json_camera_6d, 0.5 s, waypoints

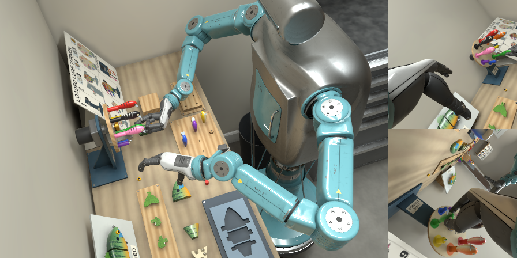R -196 -9 1363, -95 28 -14, 30 71 -64, 6, tips 15 32 124, 16 61 125, 7 44 65. L -91 128 1084, -44 48 76, 87 44 23, 96, tips 15 12 123, 21 -106 124, 4 -106 125. Base. Camera 1182, -8 -62 -78
{"right": {"position": [-0.196, -0.009, 1.363], "rotation": [0.078, 0.646, 0.760, 0.298, 0.712, -0.636], "gripper": 0.006, "thumb": [0.015, 0.032, 0.124], "index": [0.016, 0.061, 0.125], "middle": [0.007, 0.044, 0.065]}, "left": {"position": [-0.091, 0.128, 1.084], "rotation": [0.224, -0.765, 0.604, 0.871, 0.435, 0.227], "gripper": 0.096, "thumb": [0.015, 0.012, 0.123], "index": [0.021, -0.106, 0.124], "middle": [0.004, -0.106, 0.125]}, "base": [0.000, 0.000, 0.000]}

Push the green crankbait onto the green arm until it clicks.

{"right": {"position": [-0.177, -0.015, 1.366], "rotation": [0.075, 0.646, 0.760, 0.298, 0.712, -0.635], "gripper": 0.016, "thumb": [0.015, 0.025, 0.124], "index": [0.015, 0.068, 0.125], "middle": [0.007, 0.044, 0.067]}, "left": {"position": [-0.090, 0.128, 1.084], "rotation": [0.224, -0.765, 0.604, 0.871, 0.435, 0.227], "gripper": 0.096, "thumb": [0.015, 0.012, 0.123], "index": [0.021, -0.106, 0.124], "middle": [0.004, -0.106, 0.125]}, "base": [0.000, 0.000, 0.000]}
